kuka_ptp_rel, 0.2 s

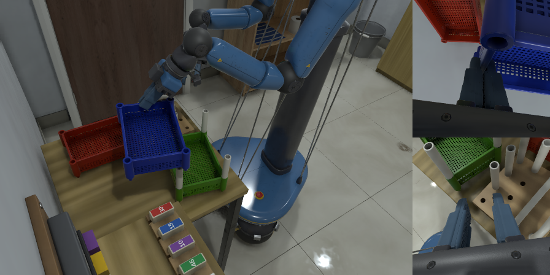R joints -10 -21 124 36 -67 132, 395 -37 916, 44 63 -64, 82 -57 0, 31. L joints -12 10 113 0 -83 1, 600 109 998, 63 -12 -77, 19 98 0, 6. Torso joints 716. Base. Camera 790 786 1582, -35 -60 -72, -89 45 6

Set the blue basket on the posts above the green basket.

L: PTP_REL {A1 -2.79, A2 -4.85, A3 8.32, A4 -2.70, A5 -3.50, A6 3.56}
L: GRIP(0.0)
